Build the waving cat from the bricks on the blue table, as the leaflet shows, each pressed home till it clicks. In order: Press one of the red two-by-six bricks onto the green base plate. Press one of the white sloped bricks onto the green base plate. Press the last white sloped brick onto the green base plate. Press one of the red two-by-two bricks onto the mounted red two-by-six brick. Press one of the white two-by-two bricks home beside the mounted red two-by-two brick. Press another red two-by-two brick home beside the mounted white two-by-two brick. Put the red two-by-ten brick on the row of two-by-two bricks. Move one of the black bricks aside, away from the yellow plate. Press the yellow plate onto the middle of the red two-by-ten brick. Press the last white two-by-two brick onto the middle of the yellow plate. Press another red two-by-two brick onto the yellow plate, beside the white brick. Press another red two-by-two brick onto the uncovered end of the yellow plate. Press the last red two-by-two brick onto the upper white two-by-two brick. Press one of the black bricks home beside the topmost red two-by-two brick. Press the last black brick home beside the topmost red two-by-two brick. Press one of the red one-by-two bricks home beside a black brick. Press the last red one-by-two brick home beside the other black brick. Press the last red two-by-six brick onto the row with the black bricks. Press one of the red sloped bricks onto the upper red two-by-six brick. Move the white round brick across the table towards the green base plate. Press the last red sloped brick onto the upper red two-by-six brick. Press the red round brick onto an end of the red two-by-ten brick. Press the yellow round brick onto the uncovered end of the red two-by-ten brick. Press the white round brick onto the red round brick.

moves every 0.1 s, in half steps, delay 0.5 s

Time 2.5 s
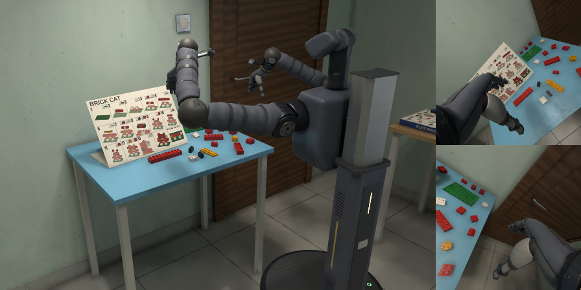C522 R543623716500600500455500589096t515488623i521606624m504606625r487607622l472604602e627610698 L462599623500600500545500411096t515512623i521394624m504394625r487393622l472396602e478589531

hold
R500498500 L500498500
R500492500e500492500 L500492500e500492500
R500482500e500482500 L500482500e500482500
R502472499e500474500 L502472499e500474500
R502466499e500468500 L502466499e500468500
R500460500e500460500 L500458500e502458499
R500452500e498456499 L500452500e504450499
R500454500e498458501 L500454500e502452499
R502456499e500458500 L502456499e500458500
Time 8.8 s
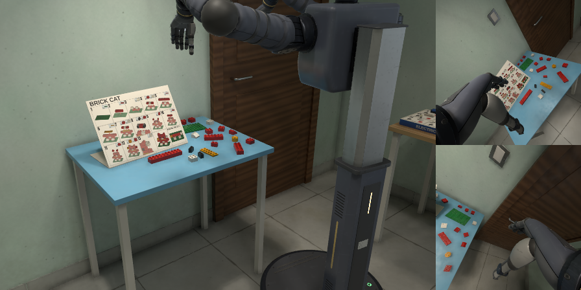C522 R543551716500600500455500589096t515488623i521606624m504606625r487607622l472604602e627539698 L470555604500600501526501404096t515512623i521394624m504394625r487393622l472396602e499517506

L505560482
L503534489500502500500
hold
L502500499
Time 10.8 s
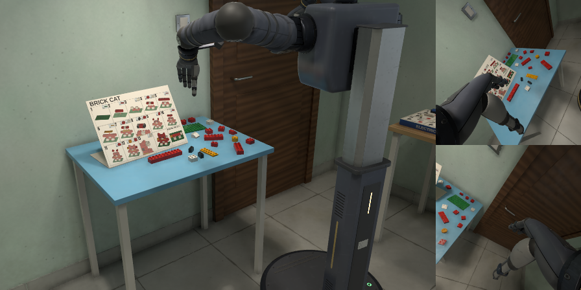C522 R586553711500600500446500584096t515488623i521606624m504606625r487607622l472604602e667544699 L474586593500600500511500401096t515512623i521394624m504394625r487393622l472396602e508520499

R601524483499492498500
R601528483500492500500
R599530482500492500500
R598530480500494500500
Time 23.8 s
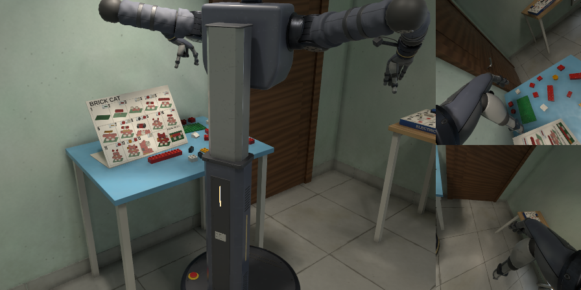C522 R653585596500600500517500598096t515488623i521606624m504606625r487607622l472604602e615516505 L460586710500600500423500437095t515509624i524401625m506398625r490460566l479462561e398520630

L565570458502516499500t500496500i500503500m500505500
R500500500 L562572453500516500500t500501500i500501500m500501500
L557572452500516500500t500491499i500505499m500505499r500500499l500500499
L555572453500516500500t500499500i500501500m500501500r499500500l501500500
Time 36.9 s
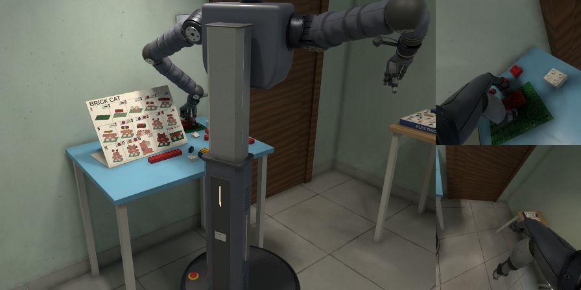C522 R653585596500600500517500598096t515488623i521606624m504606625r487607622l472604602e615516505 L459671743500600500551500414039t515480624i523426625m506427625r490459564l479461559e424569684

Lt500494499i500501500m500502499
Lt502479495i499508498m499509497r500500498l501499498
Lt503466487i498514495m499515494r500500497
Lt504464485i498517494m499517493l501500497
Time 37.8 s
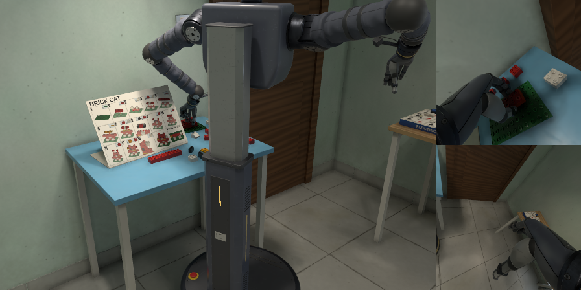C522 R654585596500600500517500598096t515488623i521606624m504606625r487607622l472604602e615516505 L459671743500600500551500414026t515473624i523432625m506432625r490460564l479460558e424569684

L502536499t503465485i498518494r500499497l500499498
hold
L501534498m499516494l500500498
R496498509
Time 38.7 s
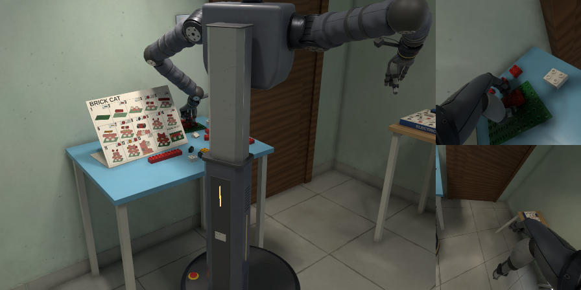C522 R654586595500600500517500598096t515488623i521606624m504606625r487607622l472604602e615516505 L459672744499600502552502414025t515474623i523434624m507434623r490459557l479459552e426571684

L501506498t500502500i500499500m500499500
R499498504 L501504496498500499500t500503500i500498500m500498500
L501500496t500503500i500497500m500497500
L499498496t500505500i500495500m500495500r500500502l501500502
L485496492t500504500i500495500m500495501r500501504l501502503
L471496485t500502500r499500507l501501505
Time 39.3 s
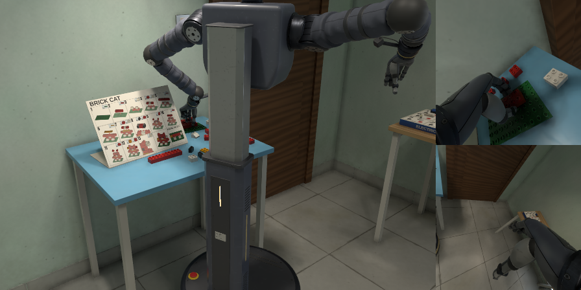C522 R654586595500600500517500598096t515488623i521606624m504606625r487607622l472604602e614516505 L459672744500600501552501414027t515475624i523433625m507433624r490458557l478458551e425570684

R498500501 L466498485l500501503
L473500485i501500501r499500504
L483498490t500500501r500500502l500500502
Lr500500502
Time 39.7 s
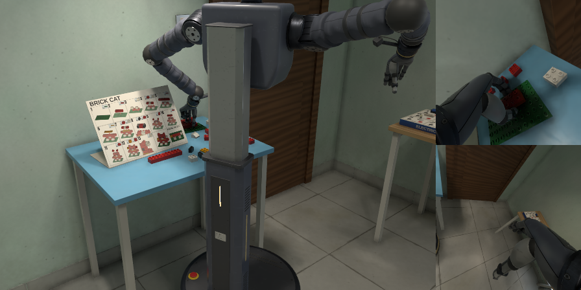C522 R654585596500600500517500598096t515488623i521606624m504606625r487607622l472604602e615516505 L459672743500600500552500414034t515479624i523429625m507430624r491459557l478459552e425570684

hold
Ll500500502
Li500499500
hold
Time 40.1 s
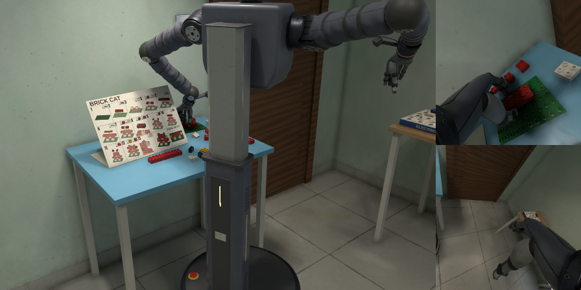C522 R653585596500600500517500598096t515488623i521606624m504606625r487607622l472604602e615516505 L452672739500600500552500414040t515481624i524426625m507426625r490460564l478461556e421566682

Lt500494500i500506500m499504501
Li500506500
Lt500494500i500506500m500504501
Lt500494500i500506500m500505500
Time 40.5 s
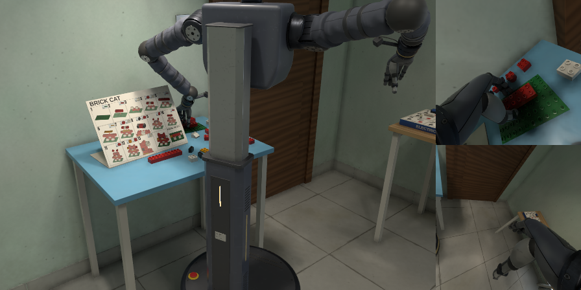C522 R654585596500600500517500598096t515488623i521606624m504606625r487607622l472604602e615516505 L452672739500600500552500414040t515481625i524426626m507426625r490460566l478461559e421566682

Lt500499500i500502500m500506500
Lm500506499
Lt501484496i498508498m500506497r500500499l501500499
Lt503469490i498515496m500511495r500500497l501500497
Lt504459482i497520493m499516492
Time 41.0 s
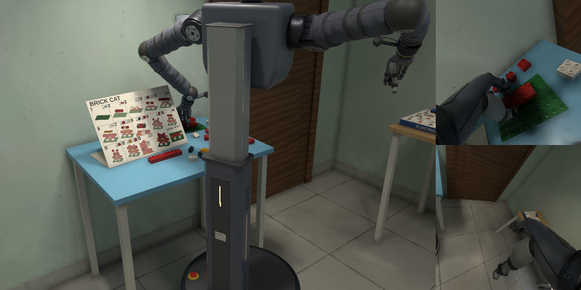C522 R654585596500600500517500598096t515488623i521606624m504606625r487607622l472604602e615516505 L452672739500600500552500414031t515476625i524431626m506430626r490460566l478461559e421566682

Lt504461483m499517492r500500497
L500502500i497521493m499518492r500500497l501499498
L500508500m499519492l501499498
L500512500r500500497l500499498
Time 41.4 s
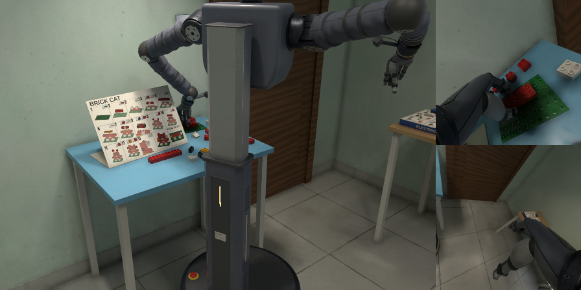C522 R654585596500600500517500598096t515488623i521606624m504606625r487607622l472604602e615516505 L452672739500600500552500414028t515476625i524433626m506434626r490460566l478461559e421566682

L500518500
L500524500m499518492r500499497l500500498
L502530499
R497498505 L502532499r500499498l500499498
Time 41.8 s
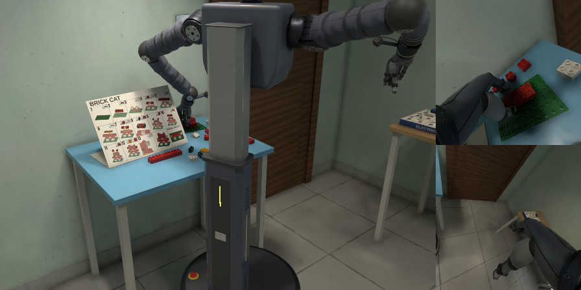C522 R654585596500600500517500598096t515488623i521606624m504606625r487607622l472604602e615516505 L452672739500600500552500414025t515473624i524433626m507433625r490460562l479460556e421566682

hold
Lr500499498l500499498
hold
hold
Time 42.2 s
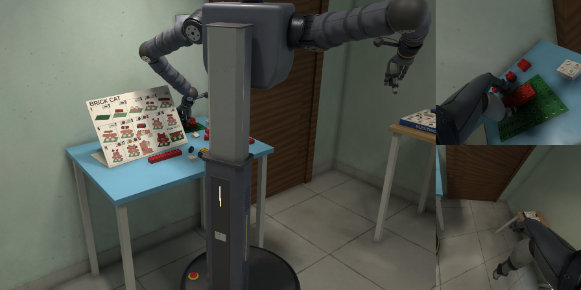C522 R654586595500600500517500598096t515488623i521606624m504606625r487607622l472604602e615516505 L452672739500600501552501414025t514474624i524434626m506434625r490460559l479460554e421567682

L501518498t504470489i498515495m499513495r500499500
L501508498t501489498i499505499m500505499r500500501
L502504499t500501500i500499500m500499500l500500501
L501502498t500502500i500498500m500498500
R500500500 Lt500503500i500497500m500497500
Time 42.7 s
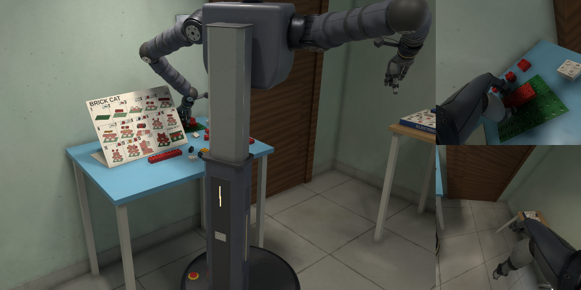C522 R654586595500600500517500598096t515488623i521606624m504606625r487607622l472604602e614516505 L452672740500600501552501415025t514474624i523435625m506434624r490458556l478458551e421568682

L501498498t500504500i500496500m500496500
L504484501500504500500t501510500i500489500m500488500r500502503l500500501
L510472505500508500500t501508500m500490500r500503504l501503503
L514472506500510500500t501505500m500494500r500501506l500501503
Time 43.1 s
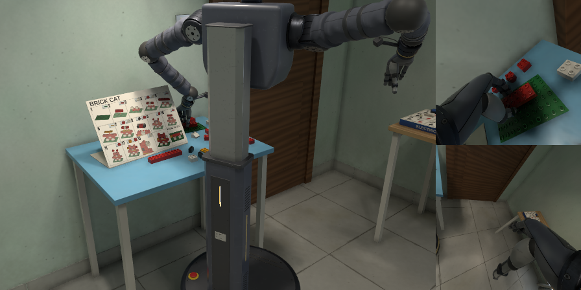C522 R653585596500600500517500598096t515488623i521606624m504606625r487607622l472604602e614516505 L452672740500600500552500414028t514476624i523434626m506433625r490458557l478458551e421567682

L516480504500510500500i500498500l501501505
L509490502r500500503l500500504
L502498501500502500500t500499500r500500502l501501504
L500500500r500500502
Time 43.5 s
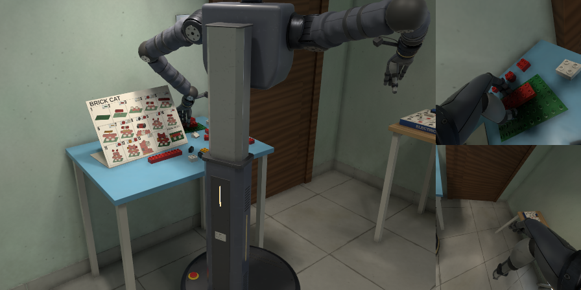C522 R654585596500600500517500598096t515488623i521606624m504606625r487607622l472604602e614516505 L452671739500600500551500414039t514481624i523428626m506427625r490459558l478458552e420566682

hold
Ll500500501
Lt500503501i499496501m500505499
Lt500511501i497488501m499517489
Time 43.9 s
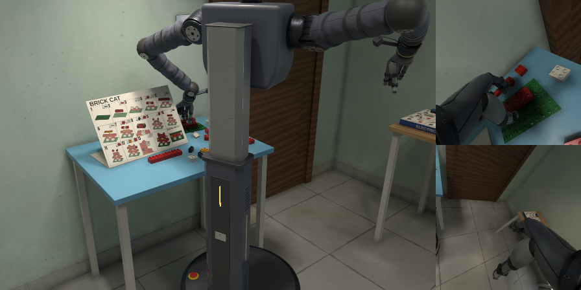C522 R653585596500600500517500598096t515488623i521606624m504606625r487607622l472604602e614516505 L455666740500600500545500411050t515486624i523421626m506421625r491460563l479460557e419563682

Lt500520500i495479499m499530471
Lt500523498i494481498m500529458r500500501
Li495486497m501515465
Lm501505479
Lm500501491
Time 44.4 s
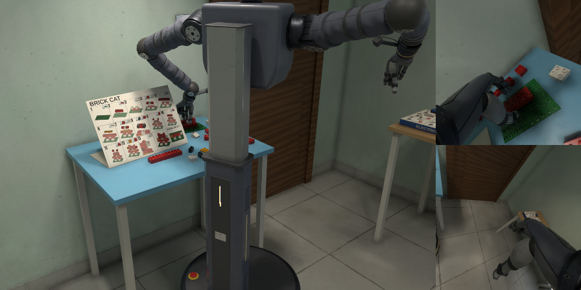C522 R653585596500600500517500598096t515488623i521606624m504606625r487607622l472604602e614516505 L455666740500600500545500411051t515487625i523418626m506424624r491460565l479461560e419563682

Lm500501496
hold
hold
hold
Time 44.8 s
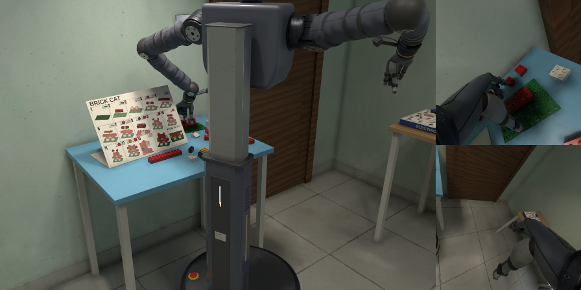C522 R653585596500600500517500598096t515488623i521606624m504606625r487607622l472604602e614516505 L455666740500600500545500411070t515511623i516396624m506455580r491460566l479461560e419563682

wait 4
L509490504500510500500t500498501i499506502
L523478506500520500500t500490501i499517501
L529470508500528500500t500489501
L534466509500536500500t500487501i500511500
L534464509500538500500i500510500
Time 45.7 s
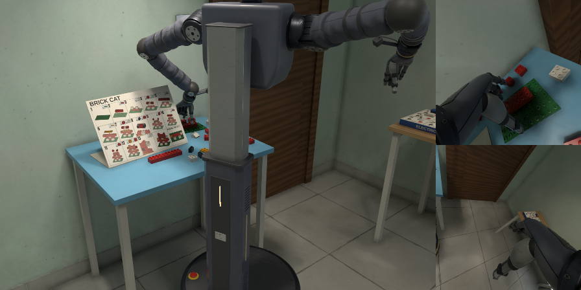C522 R653585596500600500517500598096t515488623i521606624m504606625r487607622l472604602e614516505 L455666740500600500545500411071t515512623i516395624m506456574r491460566l479461560e419563682

L535466507500538500500i500506500
L531468506500538500500t500498498
L531470506499538498500t500493499i500504500
L528470504499538498500t500490499
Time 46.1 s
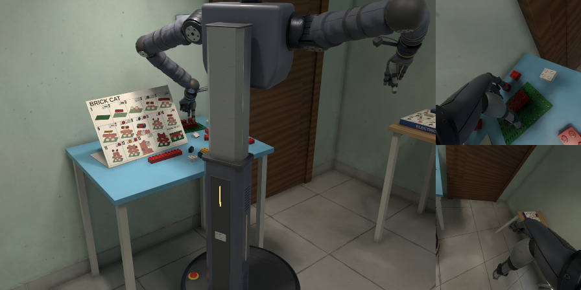C522 R653585596500600500517500598096t515488623i521606624m504606625r487607622l472604602e614516505 L460662742500600500530500404055t515503624i515411625m506456574r491460566l479461560e418561682

L528470504502538499500t500498500i500505500
L526470503500538500500t501487499i502516498m500500498r499500498l500500498
L528470502500538500500t501500500i500501500m501500500r499500500l501500500
L525472501500538500500t501488499i501508499m500500499r500500499l500500499
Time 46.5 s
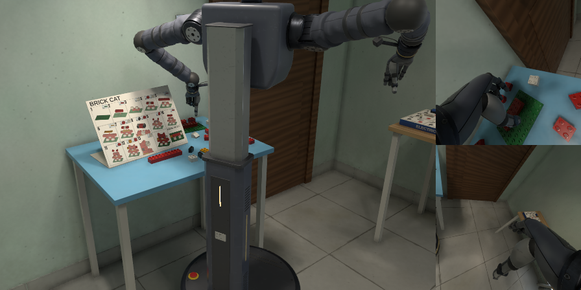C522 R653585596500600500517500598096t515488623i521606624m504606625r487607622l472604602e614516505 L467654743499600500501500400043t515495625i515418625m506456574r491460566l479461560e416556682

L523472500499538498500t500502501i499491501m500500501r500500501l500500501
L523472500499538498500t499501500
L523472500500540500500
L522472498500540500500
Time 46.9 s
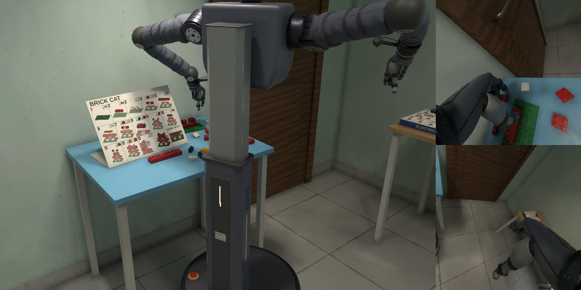C522 R653585596500600500517500598096t515488623i521606624m504606625r487607622l472604602e614516505 L473648744500600500472500404027t515485624i516429625m506456573r490460565l479461559e415551682

L522472498500538500500t500501500
L521474494500538500500
L521476492500540500500
L520474490500540500500
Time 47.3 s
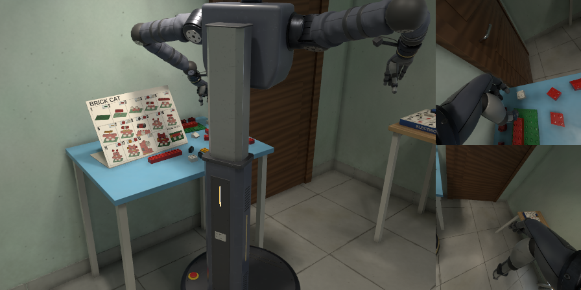C522 R653585596500600500517500598096t515488623i521606624m504606625r487607622l472604602e614516505 L479642744500600500446500416030t515484624i515422626m506456574r490460566l479461560e414548682

L520474490500540500500
L517476487500538500500
L516476483500538500500
L512480478500540500500
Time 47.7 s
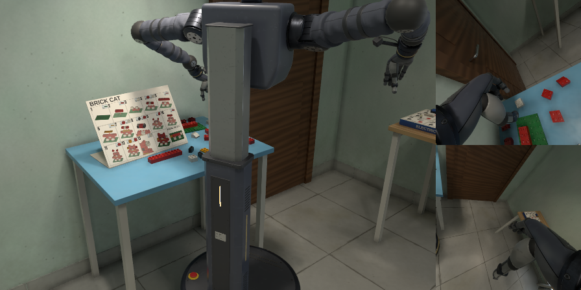C522 R653585596500600500517500598096t515488623i521606624m504606625r487607622l472604602e614516505 L483636743500600500424500435032t515485624i515421626m506456574r490460566l478461560e415546682

R500500500 L509484474500540500500
L502494472500538500500
L496500470500538500500
L492506471500538500500
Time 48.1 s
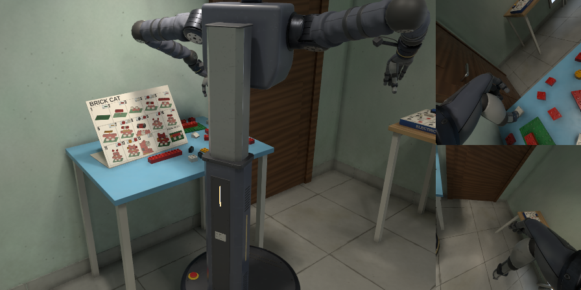C522 R653585596500600500517500598096t515488623i521606624m504606625r487607622l472604602e614516505 L487630741500600500409500459032t515486624i515421626m506456574r490460566l478461560e415545683

L490510474500538500500
L489514476498538501500e507502509
L487516477498538501500
L486516481500540500500
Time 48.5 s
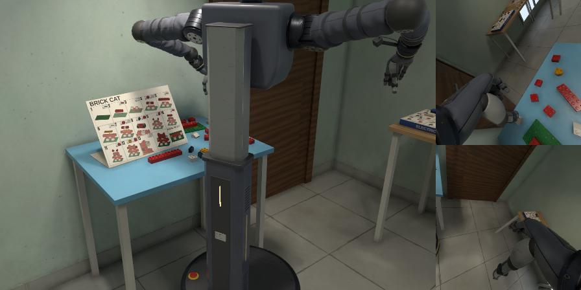C522 R653585596500600500517500598096t515488623i521606624m504606625r487607622l472604602e614516505 L489628735500600500401500488032t515486624i515421626m506456574r490460566l478461560e415546683

L486520479500540500500
L486520481500538500500
L487520483500538500500
L487520483500538500500
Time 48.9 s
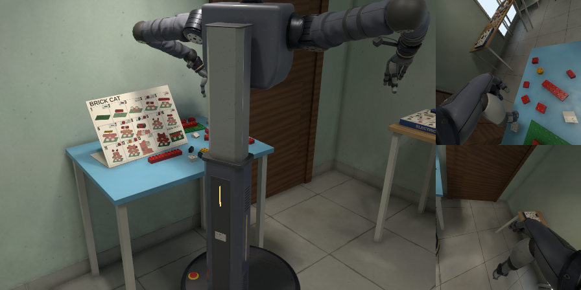C522 R653585596500600500517500598096t515488623i521606624m504606625r487607622l472604602e614516505 L486630729500600500401500516032t515486624i515421626m506456574r490460566l478461560e416546684

L487520485501538502500
L487520485501538502500
L487520485500538500500
L487520485500538500500
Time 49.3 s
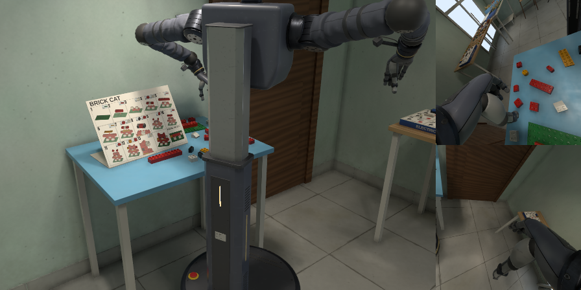C522 R653585596500600500517500598096t515488623i521606624m504606625r487607622l472604602e614516505 L483634725501600500410500545032t515486624i515421626m506456574r490460566l478461560e418549686

L487520485498538501500
L488522487499538502500
L486522487501538502500
L488520487500538500500
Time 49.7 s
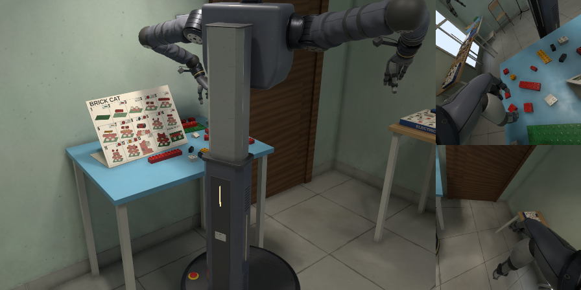C522 R653585596500600500517500598096t515488623i521606624m504606625r487607622l472604602e614516505 L481638721500600501427500568032t515486624i515421626m506456574r490460566l478461560e421552688

L486520487500538500500
L488522487500538500500e515508510
L488522489500538500500e516504512
L489520491500538500500e515508510
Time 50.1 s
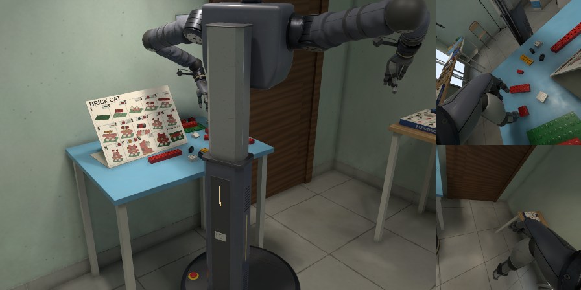C522 R653585596500600500517500598096t515488623i521606624m504606625r487607622l472604602e614516505 L478643718500600500450500587032t515486624i515421626m506456574r490460566l478461560e424556690

L488522489501538502500
L488522489501538502500
L488522489500538500500
L488520489500538500500
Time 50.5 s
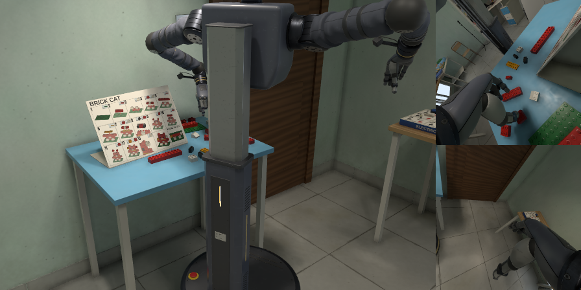C522 R653585596500600500517500598096t515488623i521606624m504606625r487607622l472604602e614516505 L475648716500600500477500597032t515486624i515421626m506456574r490460566l478461560e427558692

L488520489500538500500
L489522491500538500500
L489524491501538502500
L489524491501536502500
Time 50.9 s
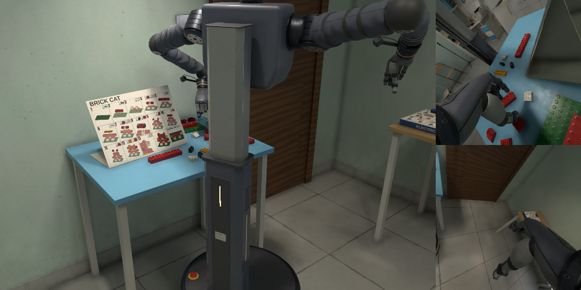C522 R653585596500600500517500598096t515488623i521606624m504606625r487607622l472604602e614516505 L472652713500600500506500600032t515486624i515421626m506456574r490460566l478461560e431560694

L489526491500534500500
L487532489500524500500
L486538487500510500500
L490526493500502500500
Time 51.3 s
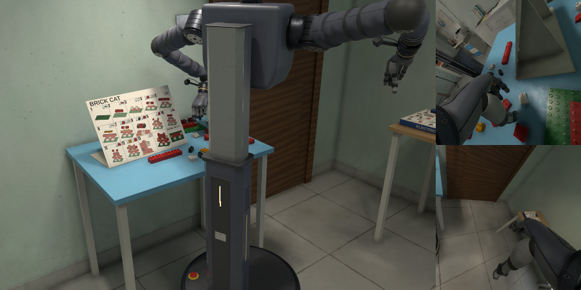C522 R653585596500600500517500598096t515488623i521606624m504606625r487607622l472604602e614516505 L470657711500600500534500594032t515486624i515421626m506456574r490460566l478461560e433563695

hold
L500500500
hold
hold
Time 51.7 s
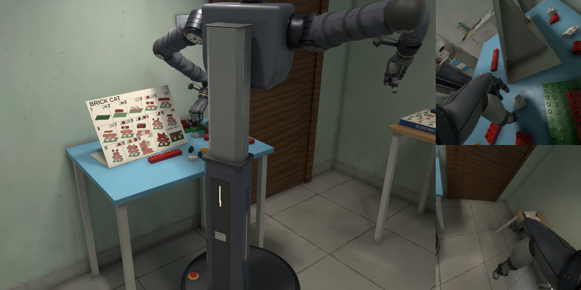C522 R654585596500600500517500598096t515488623i521606624m504606625r487607622l472604602e614516505 L467664709500600500553500585032t515486624i515421626m506456574r490460566l478461560e434565695

hold
L500512500t500495500i500505500
L500524500
L501530498t500495500i500505500
L500528500t500496500i500506500
L500520500t500496500i500506500
